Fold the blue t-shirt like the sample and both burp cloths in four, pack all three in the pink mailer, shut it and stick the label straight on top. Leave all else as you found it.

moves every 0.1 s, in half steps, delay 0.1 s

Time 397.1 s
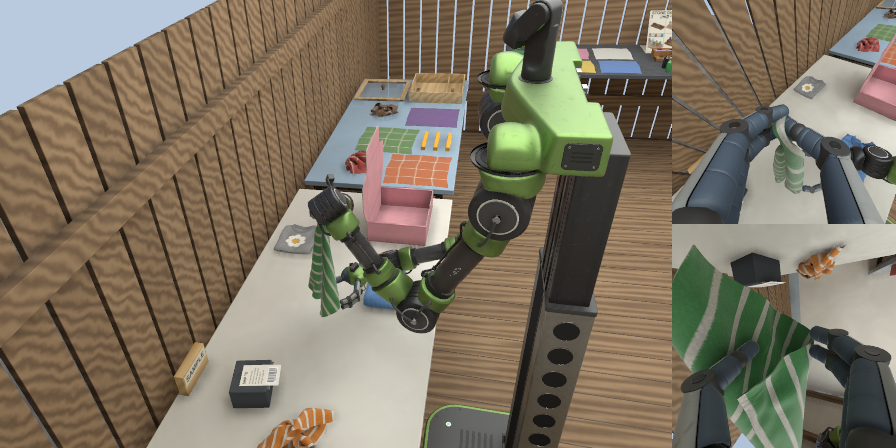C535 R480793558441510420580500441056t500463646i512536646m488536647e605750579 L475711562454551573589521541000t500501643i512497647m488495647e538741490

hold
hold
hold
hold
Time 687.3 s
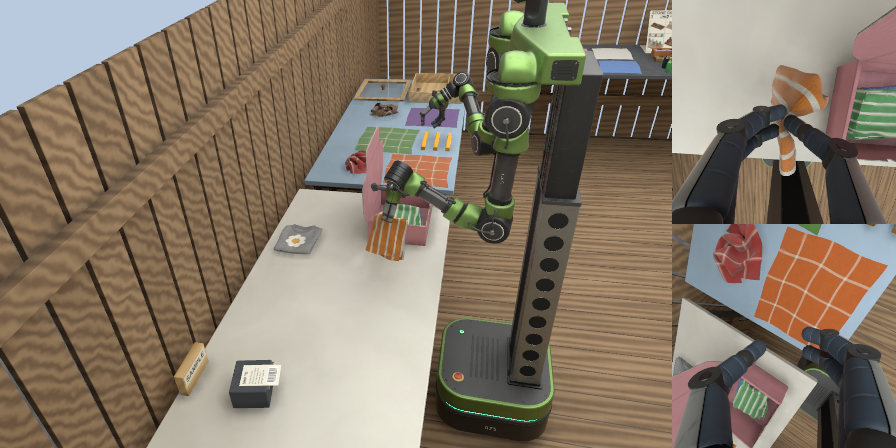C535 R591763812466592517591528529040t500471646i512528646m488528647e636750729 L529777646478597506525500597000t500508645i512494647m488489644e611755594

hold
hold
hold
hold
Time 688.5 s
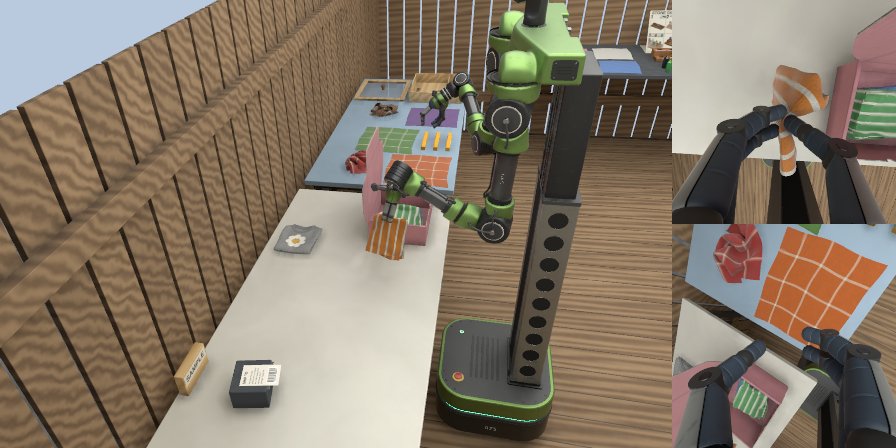C535 R591763812466592517591528529040t500471646i512528646m488528647e636750729 L529777646478597506525500597000t500508645i512494647m488489644e611755594

hold
hold
hold
hold
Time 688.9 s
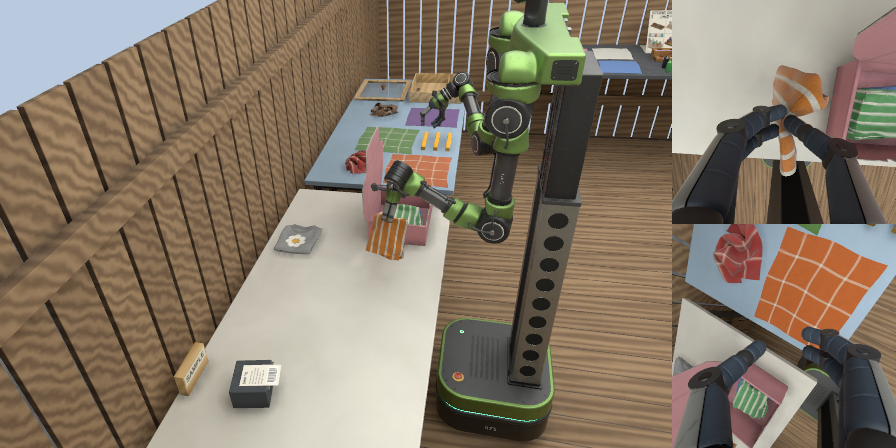C535 R591763812466592517591528529040t500471646i512528646m488528647e636750729 L529777646478597506525500597000t500508645i512494647m488489644e611755594

hold
hold
hold
L504500505
L508500514
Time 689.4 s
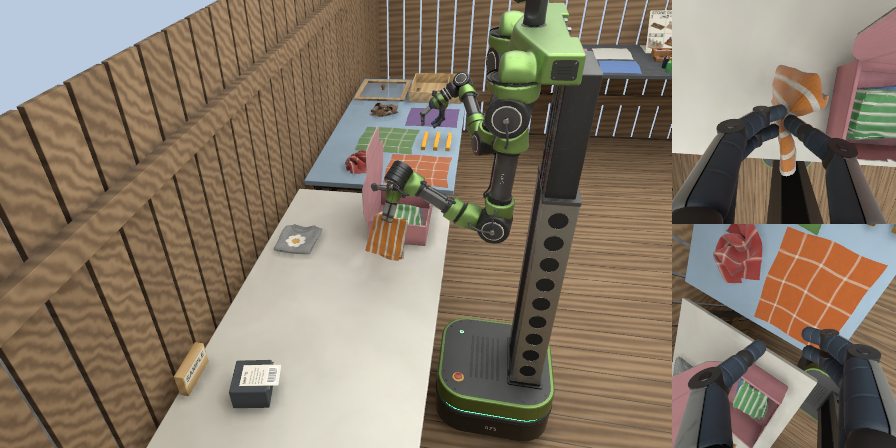C535 R591763812466592517591528529040t500471646i512528646m488528647e636750729 L529777646478597506525500597000t500508645i512494647m488489644e611755594

L512502526
L516504535
L517506541
L518508544
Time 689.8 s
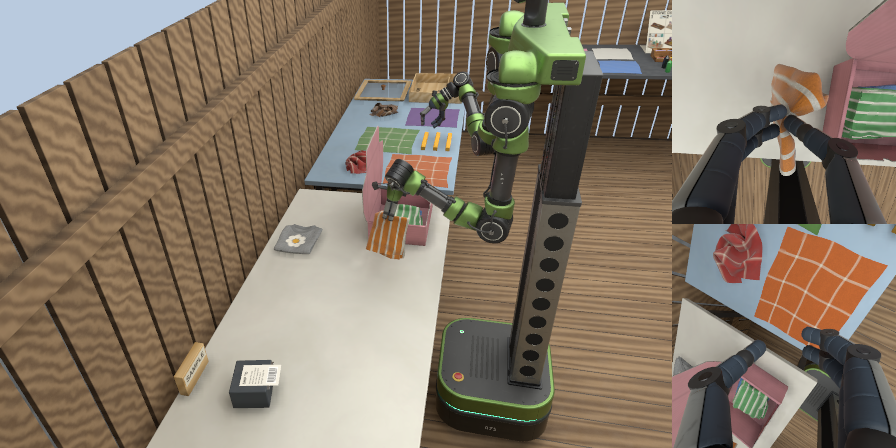C535 R591763812466592517591528529040t500471646i512528646m488528647e636750729 L531778651478597506525500597000t500508645i512494647m488489644e611755595

L519508546
L519508546
L517506545
L518506544
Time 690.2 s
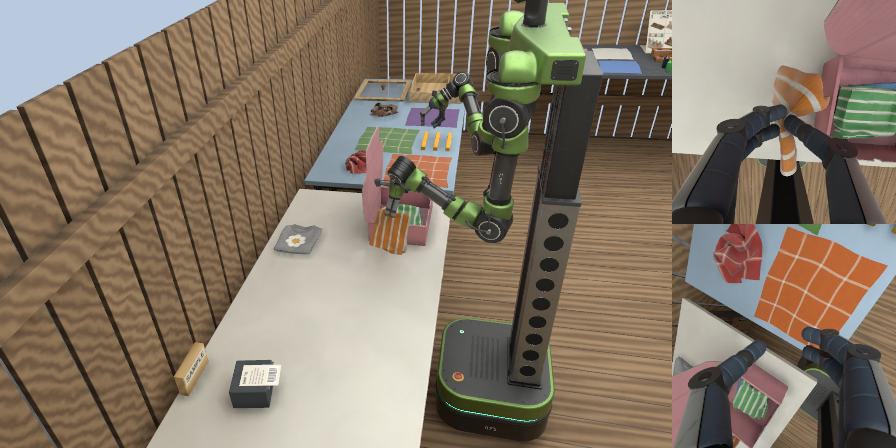C535 R591763812466592517591528529040t500471646i512528646m488528647e636750729 L534780659478597506525500597000t500508645i512494647m488489644e610755595

L517506545
L517506545
L516506547498500499500
L517506545496500500500
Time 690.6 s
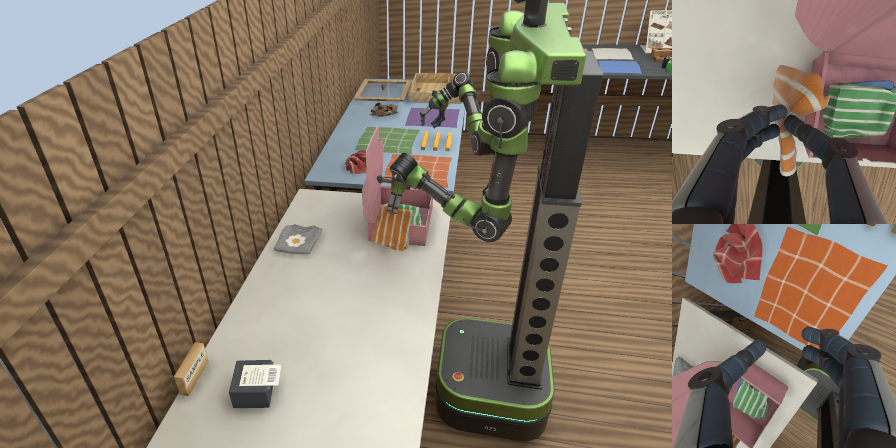C535 R591763812466592517591528529040t500471646i512528646m488528647e636750729 L536781667478597506525500597000t500508645i512494647m488489644e608755597

L516506547495500501500
L516506547493500503500
L516506547493500503500
L516506547492498502500
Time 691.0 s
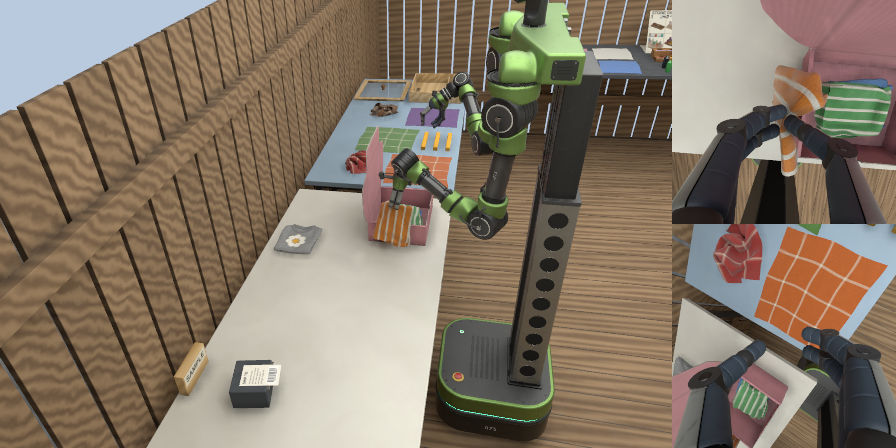C535 R591763812466592517591528529040t500471646i512528646m488528647e636750729 L538782675477597502525504597000t500508645i512494647m488489644e606754600

L516506547493498503500
L516508547493498503500
L514508546493500503500
L515508544492500502500
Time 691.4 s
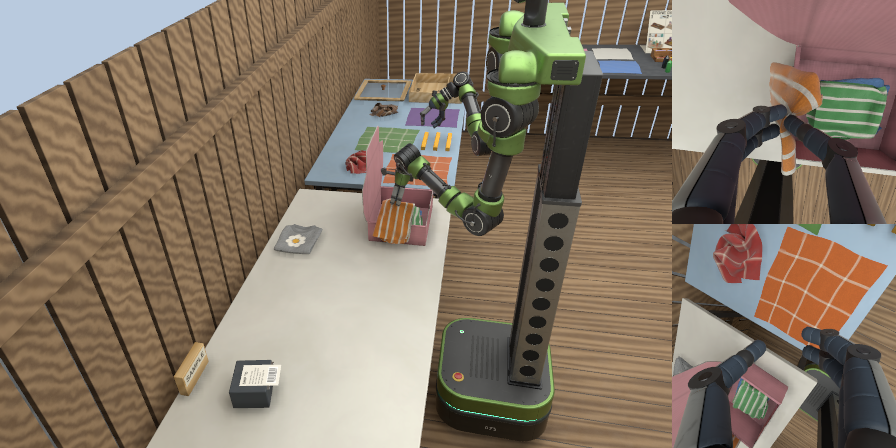C535 R591763812466592517591528529040t500471646i512528646m488528647e636750729 L540783682476597498524508597000t500508645i512494647m488489644e603754604

L515508544492500502500
L515510544492498502500
L515512544493498503500
L515516544493498503500
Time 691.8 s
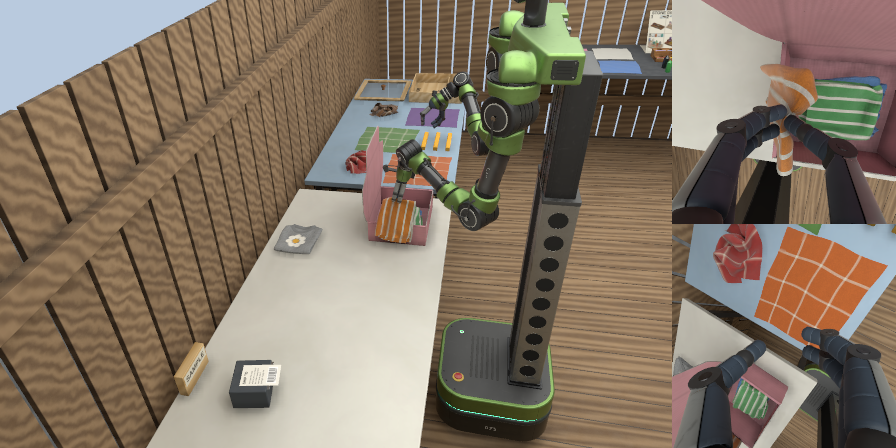C535 R591763812466592517591528529040t500471646i512528646m488528647e636750729 L543785691475596492523514596000t500508645i512494647m488489644e600753611

L513518543493500503500
L513520543492500502500
L513520543492500502500
L515522542492500502500
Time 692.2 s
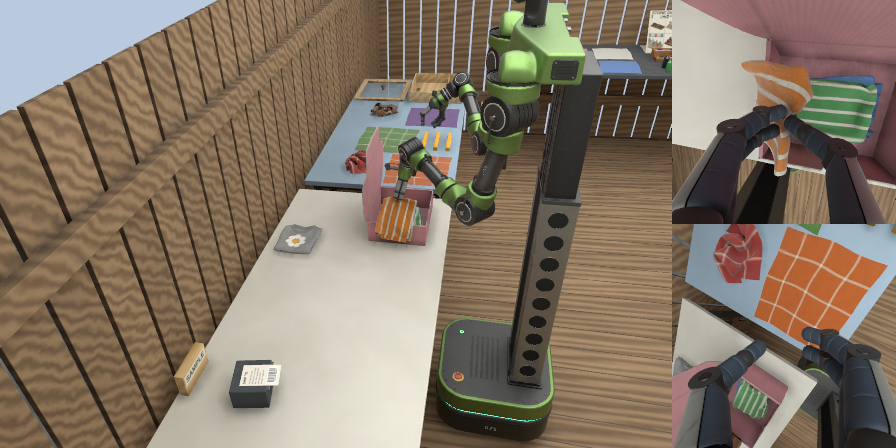C535 R591763812466592517591528529040t500471646i512528646m488528647e636750729 L545789698474596487522519596000t500508645i512494647m488489644e599751617

L515524542492500502500
L513526541493498503500
L513524541493498503500
L514524539
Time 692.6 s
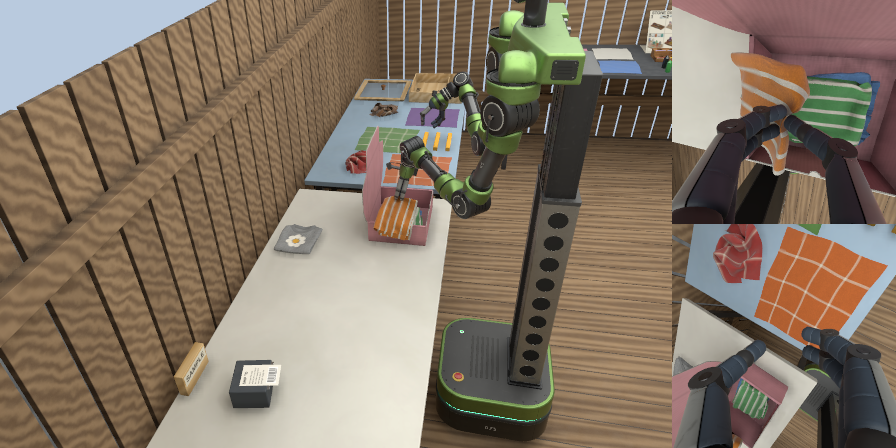C535 R591763812466592517591528529040t500471646i512528646m488528647e636750729 L546793706473595482521524595000t500508645i512494647m488489644e597749623

L514524539495500501500
L512526538
L514526539496500502500
L512526538
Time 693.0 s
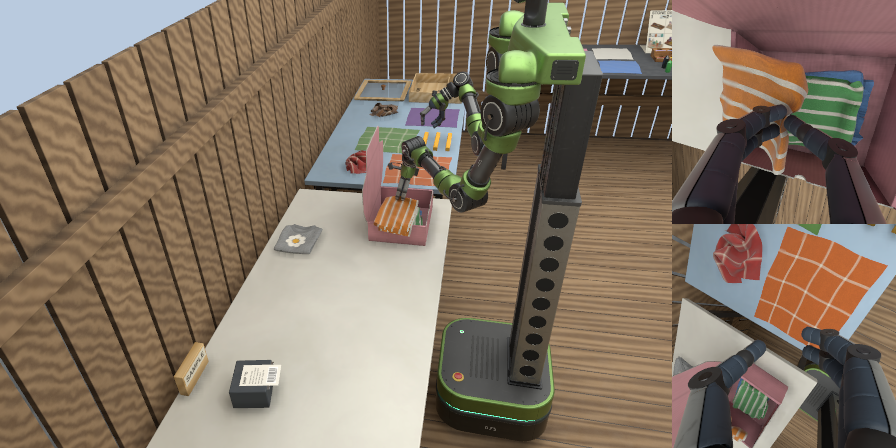C535 R591763812466592517591528529040t500471646i512528646m488528647e636750729 L548797712472594479521527594000t500508645i512494647m488489644e596747629

L512528538497500501500
L512528538497500501500
L512530538
L513528536
